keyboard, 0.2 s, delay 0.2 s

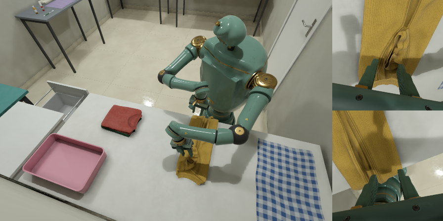R 171 862 671, 0 100 0, -88 0 47, 40. L 88 903 407, 33 92 -20, 88 -38 -29, 38. Base. Camera 964, -3 78 63, 100 3 0

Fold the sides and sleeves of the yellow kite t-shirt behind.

L> w1 z5
